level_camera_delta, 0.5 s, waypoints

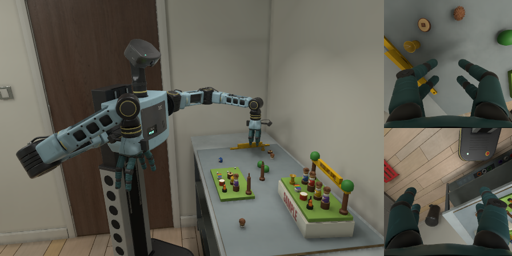R -189 382 736, 0 100 0, 42 0 91, 112, tips 19 -66 131, 19 66 131, -19 66 131, -19 -66 131. L 336 554 1426, -1 100 -1, -37 -1 -93, 37, tips 19 26 131, 19 -27 131, -19 -26 131, -19 26 131. Base. Camera 652, -1 30 95, 100 5 0

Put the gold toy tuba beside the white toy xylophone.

R500500500500500500500t500500500i500500500m500500500r500500500 L550545564501442499499t500500500i500500500m500501500r500499500 B500500500
